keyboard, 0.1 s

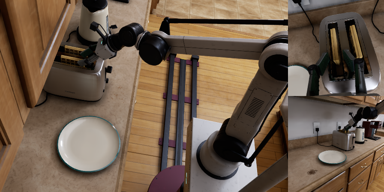R -100 911 822, -70 71 8, 11 0 99, 36. Camera 1130, 13 80 59, 99 -16 0

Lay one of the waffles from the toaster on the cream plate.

> a1 f2 e1
